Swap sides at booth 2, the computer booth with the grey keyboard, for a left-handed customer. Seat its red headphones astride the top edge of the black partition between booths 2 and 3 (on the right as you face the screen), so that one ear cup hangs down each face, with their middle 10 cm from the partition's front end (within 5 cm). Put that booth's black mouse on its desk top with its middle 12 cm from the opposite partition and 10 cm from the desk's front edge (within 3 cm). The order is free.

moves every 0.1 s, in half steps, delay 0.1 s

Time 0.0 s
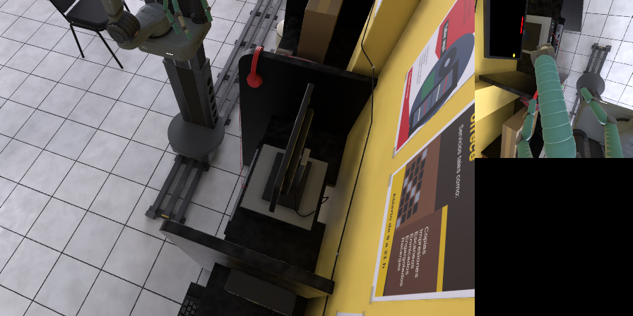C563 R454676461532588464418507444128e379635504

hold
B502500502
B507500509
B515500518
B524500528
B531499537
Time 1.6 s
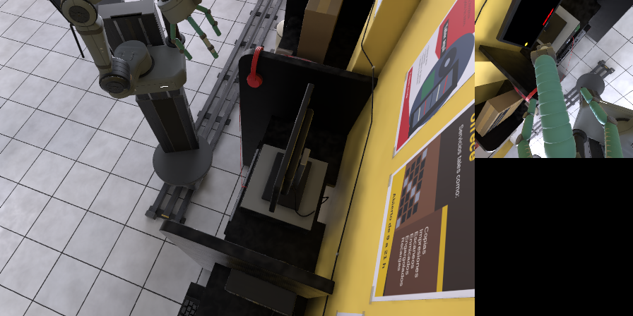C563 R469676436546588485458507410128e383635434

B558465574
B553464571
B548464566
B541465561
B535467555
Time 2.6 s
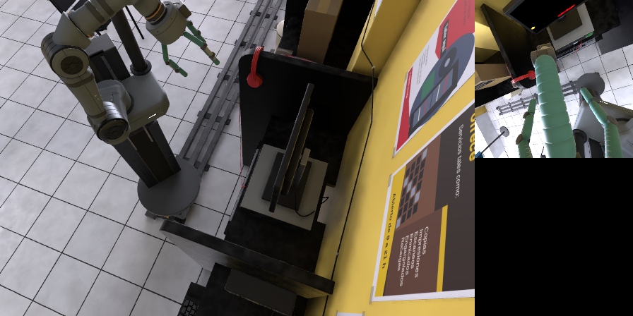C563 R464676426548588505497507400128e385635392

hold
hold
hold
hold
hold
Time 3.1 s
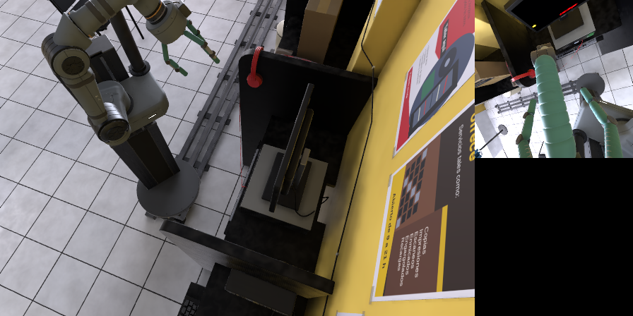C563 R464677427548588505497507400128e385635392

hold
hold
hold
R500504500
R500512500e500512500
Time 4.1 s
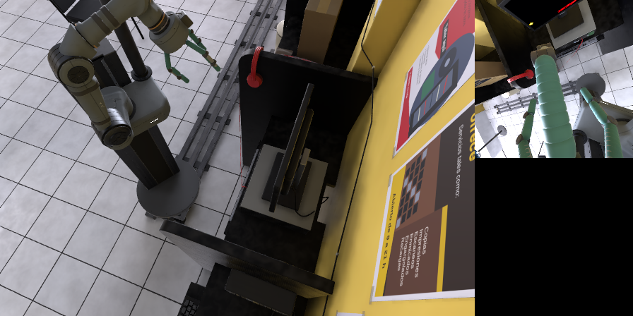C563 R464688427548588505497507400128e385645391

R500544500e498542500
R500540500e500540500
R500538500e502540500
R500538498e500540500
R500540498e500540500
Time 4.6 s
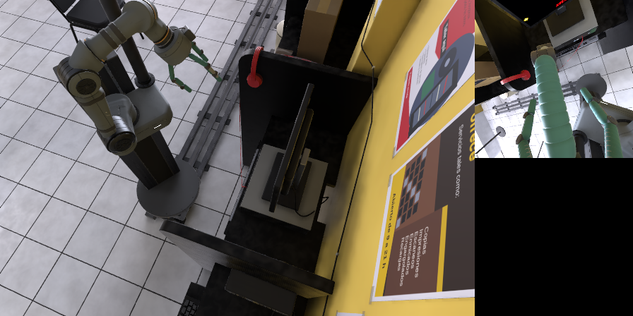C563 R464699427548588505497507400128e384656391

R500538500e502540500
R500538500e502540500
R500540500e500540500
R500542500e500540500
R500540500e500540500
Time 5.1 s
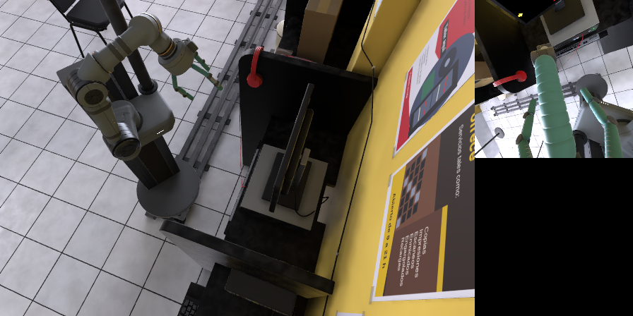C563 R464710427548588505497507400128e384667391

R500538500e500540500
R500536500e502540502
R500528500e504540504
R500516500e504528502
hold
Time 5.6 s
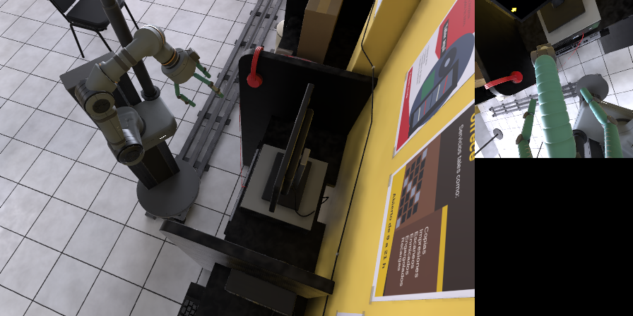C563 R464718427548588505497507400128e385677392

hold
hold
hold
R506504518498502496460
R514508537495504492460
R524514560491506487460
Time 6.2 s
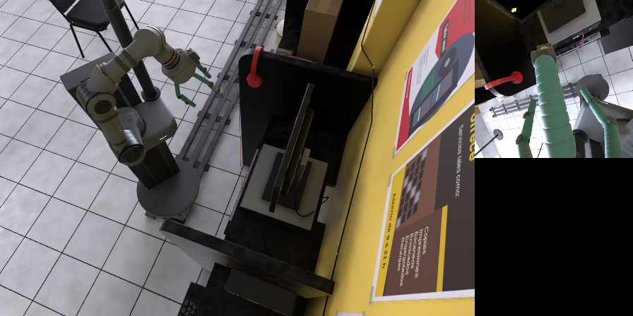C563 R465718429550587504497506400125e387677393

R530518575488506485460
R533522585488508483460
R535526589488508481460
R535528591488508481460
R535528589490506481460
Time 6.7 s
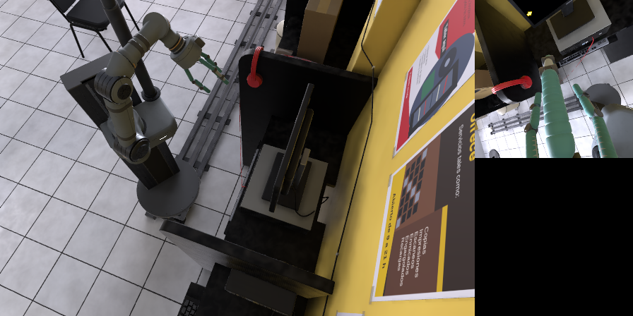C563 R473724451561578490489496401083e400680412

R535532589490506483461
R533534587490506485500
R533536587490506485500
R533538585492506485500
R530538579493504487500
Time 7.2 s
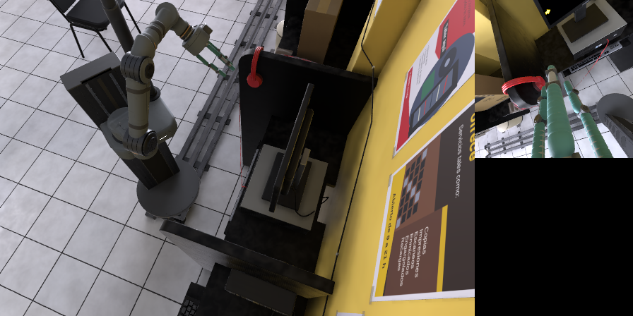C563 R482733475571567479481489402040e411690439

R527534570493504489500
R519526552495502490500
R514518535497500492500
R506508516500500496500
hold
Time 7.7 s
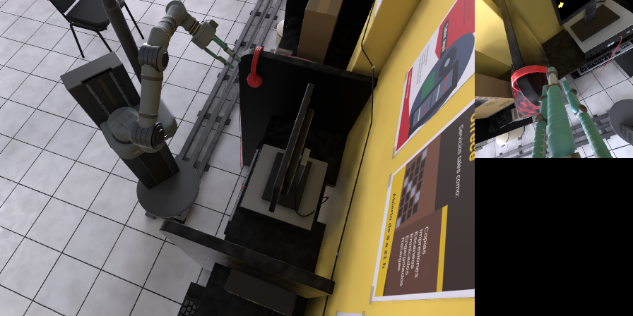C563 R488741489575560473477486404040e415698454

hold
hold
R514512499
R532526497
R546536495
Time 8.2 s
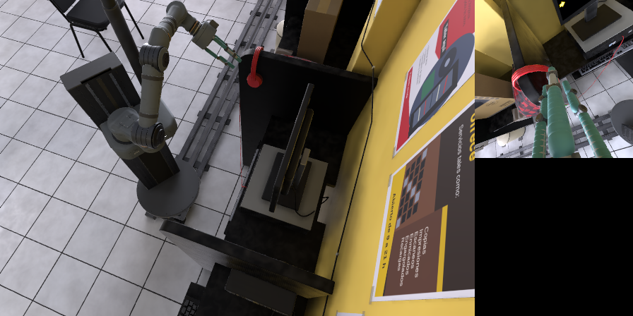C563 R490742489575560473477486404040e417700454

R552538493500502500500
R549536491
R543534492
R537532490
R533528489
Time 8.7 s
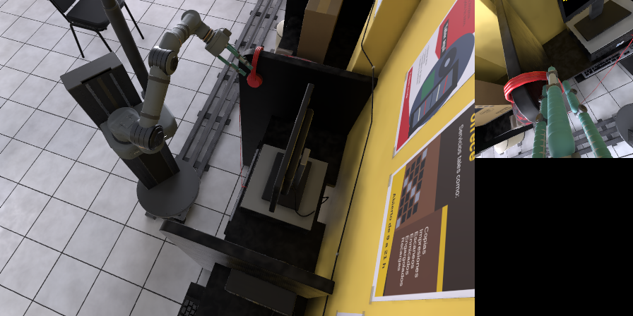C563 R503752487575560472475486404040e423706455

R529524489
R525520491502500500460
R516512498
R509502507
hold
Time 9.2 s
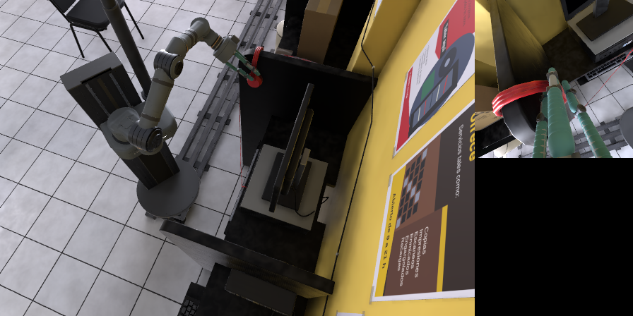C563 R509757485575560472475487404028e426708455

hold
hold
R494480503
R490456505
R481434508500500500500
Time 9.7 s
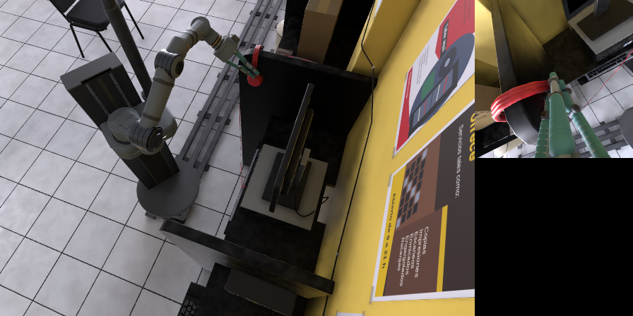C563 R508754486575560472475486404015e426706455

R471420513
R463412516
R459408516
R459408516
R459410516
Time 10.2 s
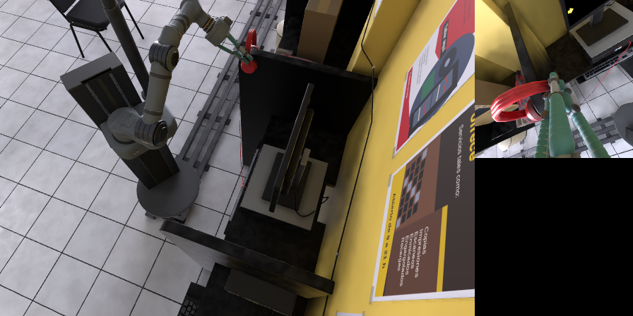C563 R500732489575561472476486404015e422696457

R463418510
R463428496
R464448465
R468468437
R469484413
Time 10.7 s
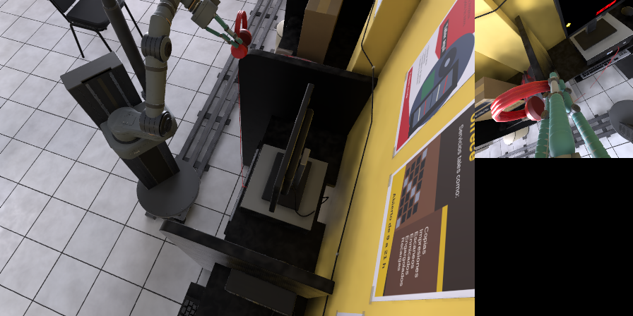C563 R490714487575560472476486404014e417688451

R472490398
R479494394500500502500
R489494395500500504500
R503496395503500506500
R515498394503500506500
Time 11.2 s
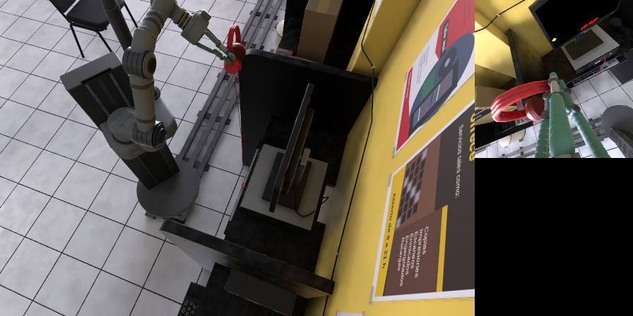C563 R484712459575561473477486404014e408681424

R526500395503500506500
R530500398502500504500
R532500400502498504500
R532500400503498506500
R528498397
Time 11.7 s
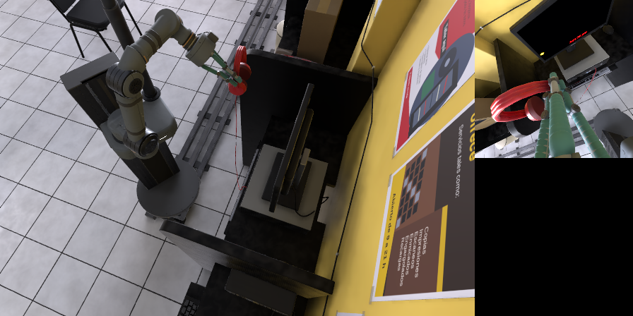C563 R492712431572565475478486403014e402678405

R522498395502502504500
R511498394
R505498393502504502500
R495500392502504502500
R489500395502506502500
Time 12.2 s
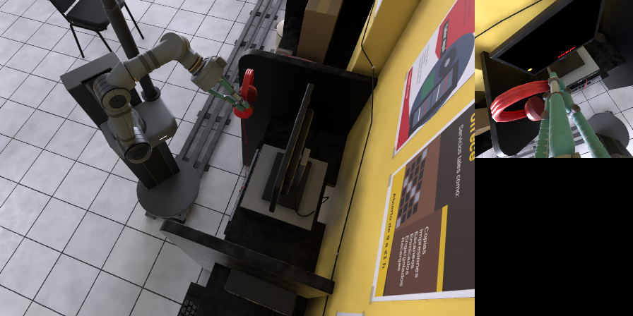C563 R496712402569568474477487404014e393677394

R481498395500508500500
R475498396500508500500
R467500397502508500500
R462500397502510500500
R458498402500510500500
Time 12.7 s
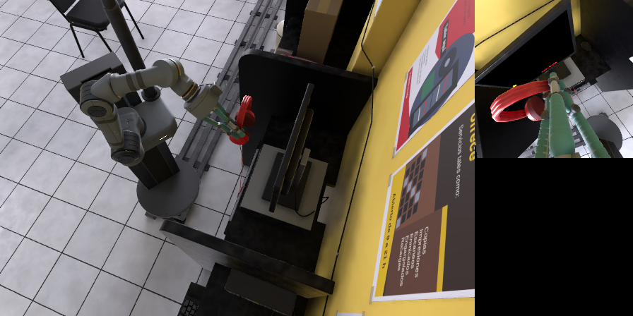C563 R489712374567568471471488405014e383677388

R454498404500508500500
R450500405500506498500
R446500405500506498500
R441500409500504498500
R439500414500502498500
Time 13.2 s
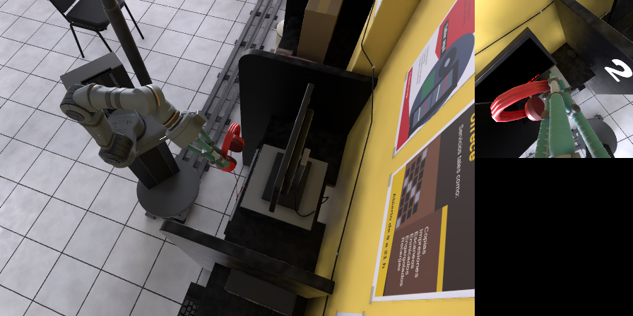C563 R476712348566567466465487407014e371677386

R435502416
R431502416500500496500
R429500419
R426500423500498496500
R424502427500496496500
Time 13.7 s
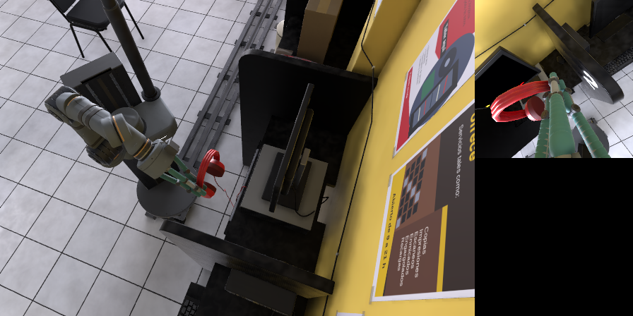C563 R458713325567566466465488407014e362677385

R424502425500496496500
R424500425500496496500
R426502425499496494500
R431502431499496494500
R435502438498496496500
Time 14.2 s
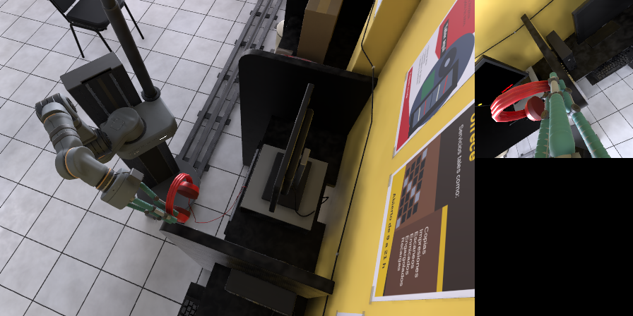C563 R437714305571563469469489406014e356679377

R451500453
R467500469500500498500
R484500483500500500500
hold
hold
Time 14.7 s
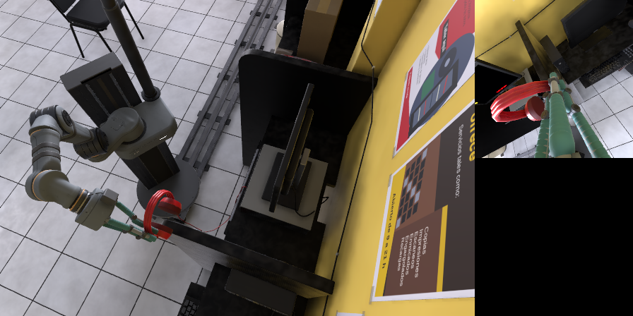C563 R427714296573562470471488405014e354681372

hold
hold
hold
hold
hold
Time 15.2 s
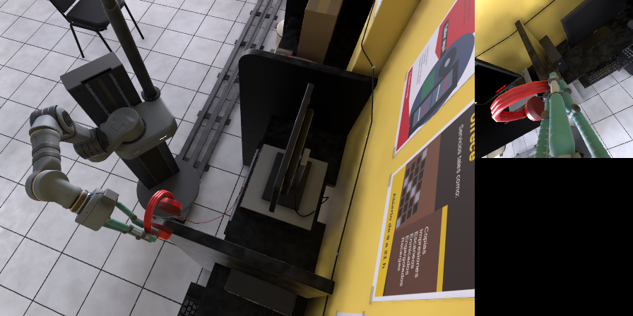C563 R427714296573562470471488405014e354680372

hold
hold
R500500500502498498500
hold
R498498500
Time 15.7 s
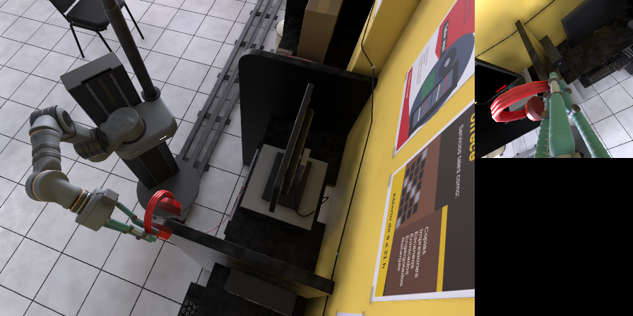C563 R427714296573561471472488405014e354681371

R498498502
hold
hold
hold
hold
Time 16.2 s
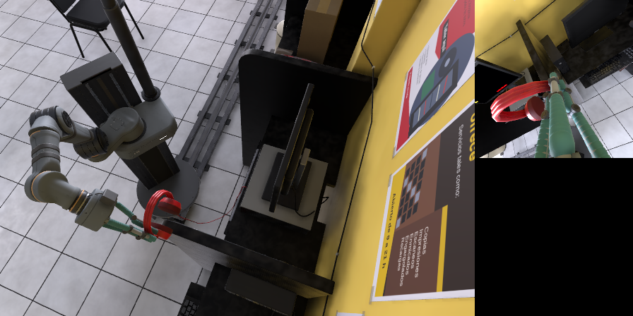C563 R427714296573561471472489405014e354681372

hold
hold
hold
hold
hold
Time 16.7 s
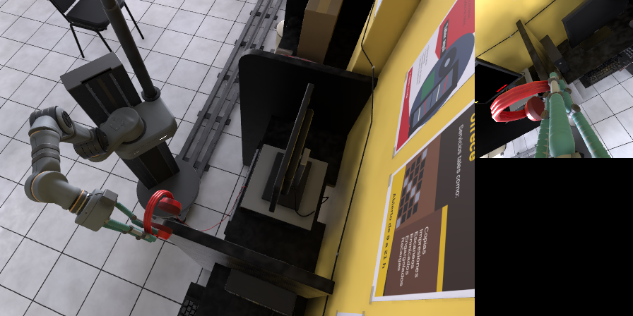C563 R427714296573561471472489405014e354681372

hold
hold
hold
R503514494500504502500
R507532489500506502500
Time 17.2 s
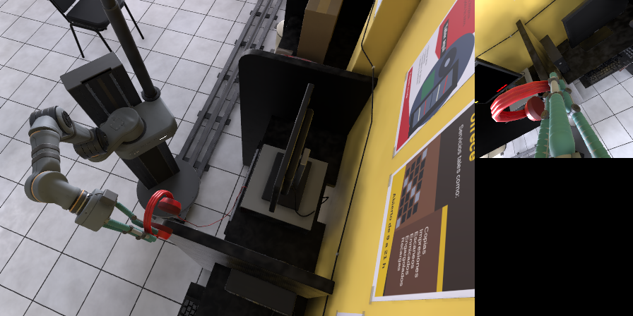C563 R427714296573561470471488405014e354681372

R515550488500504502500
R519564488
R531596487
R537612484e512518483
R533626489e518520478
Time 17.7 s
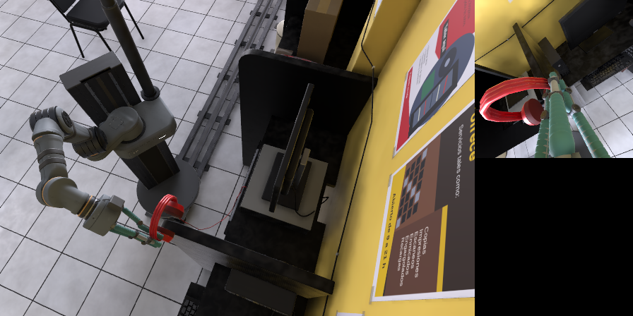C563 R431725293574559469468491406017e356683368

R531586485e518518480
R521574494
R521572494
R521568492
R517556492
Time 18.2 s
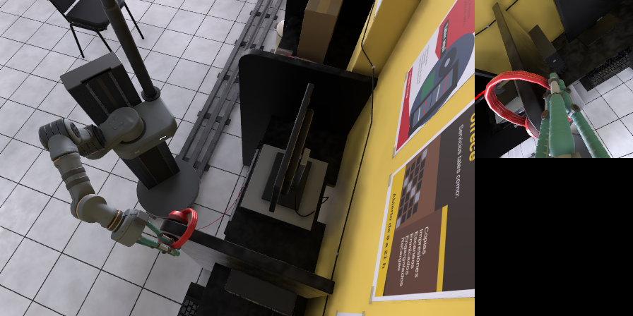C563 R439750290572562468469488406012e361688362

R510542495
R504530498
R502518500500500502500
hold
hold
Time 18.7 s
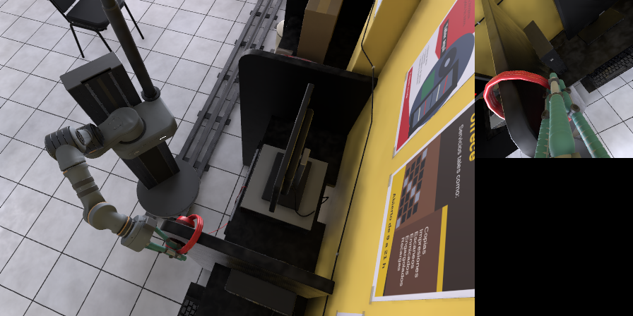C563 R441758288573561468468489406012e362691360

hold
hold
hold
hold
R502508504498498504517
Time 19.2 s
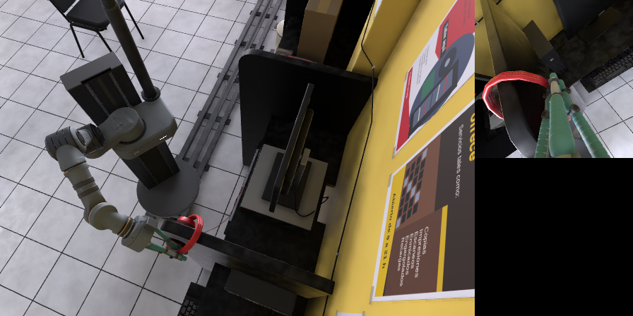C563 R442758288572561468467489406012e362691360

hold
hold
hold
hold
hold
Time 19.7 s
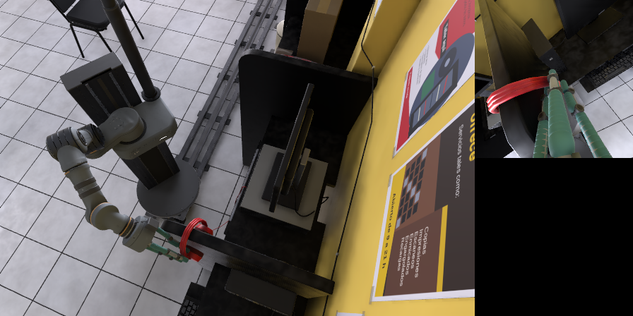C563 R442759288572562468469488406029e363691359

R496496504498500500506
R488488505
R477478510
R464466518
R456458521
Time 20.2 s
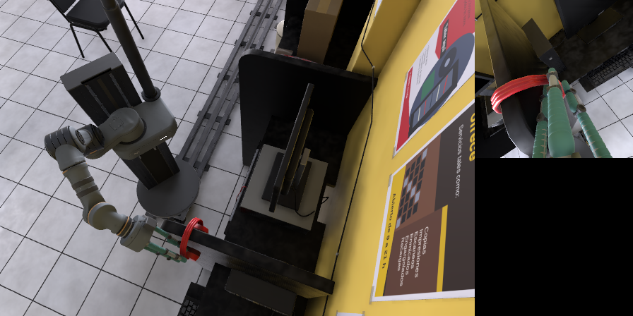C563 R439756289571562468469487406035e359689363

R450452519
R447448517
R447444515
R451444515
R461456510
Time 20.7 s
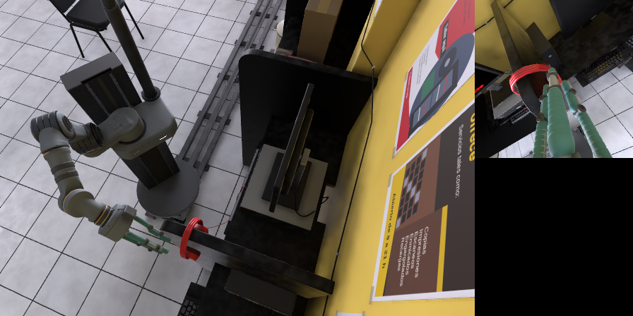C563 R425742294571562467468487406035e350683372

R477472506
R490488501
R498496500
hold
hold
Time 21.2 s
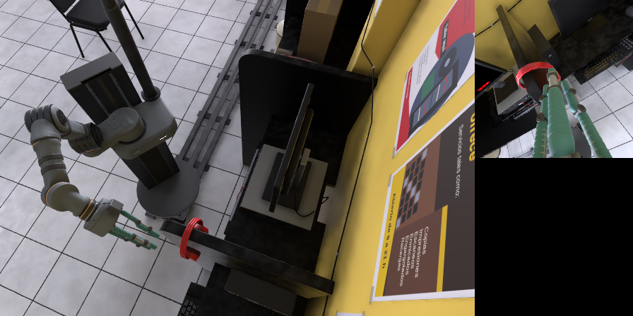C563 R421737296571562468469487406035e349682374

hold
hold
hold
hold
hold
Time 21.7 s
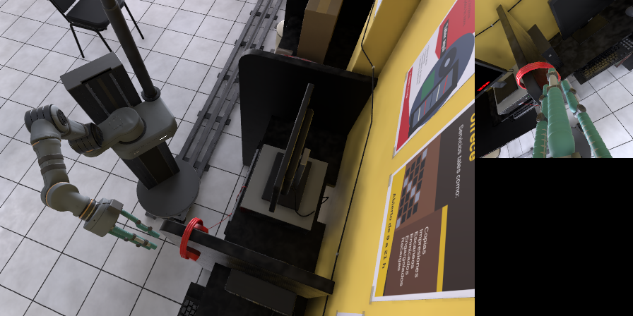C563 R421737296571562468469487406035e349682374

hold
hold
hold
hold
hold
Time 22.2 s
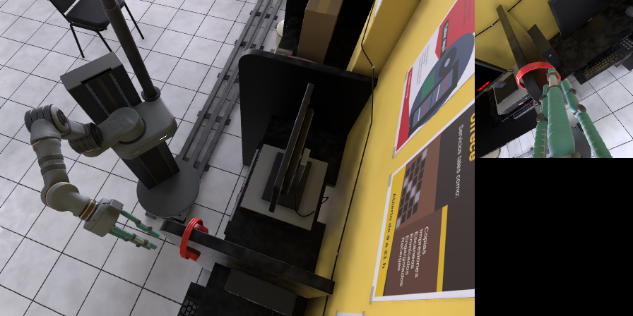C563 R421737296571562468469487406035e349682374

hold
hold
hold
hold
hold
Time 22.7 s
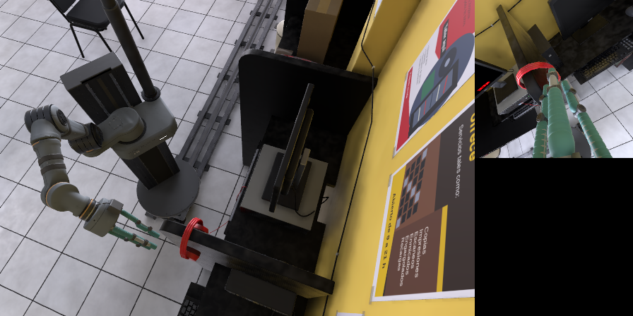C563 R421737296571562468469487406035e349682374

hold
hold
hold
hold
hold
